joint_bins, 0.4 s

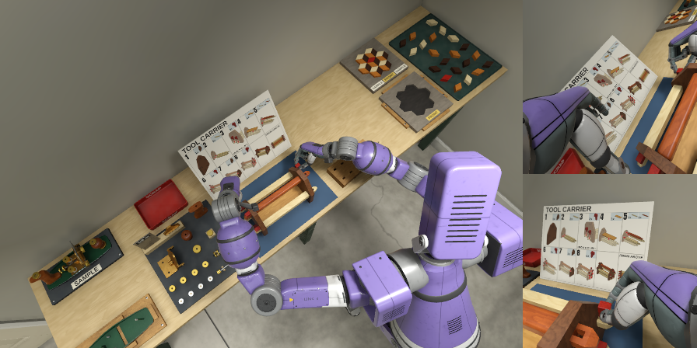R joints 87 -1 -49 80 42 -68 54, 577 197 123, -15 56 -81, 97 26 1, 2, tips 16 34 124, 16 58 125, 7 45 63, -10 43 55. L joints 98 77 -38 85 88 -84 -10, 514 464 243, 0 0 -100, -97 26 0, 60, tips 15 4 124, 15 -98 125, 6 -43 74, -10 -40 66. Torso joints 389. Base. Camera 119 443 1349, 36 -7 -93, -37 -92 -8

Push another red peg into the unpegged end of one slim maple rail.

128 127 127 127 127 127 128 0 128 128 128 128 128 128 128 128 128 128 128 128 128 128 128 128 128 128 128 158 128 128 128 128 128 128 128 128 128 128 128 128 128 128 128 128
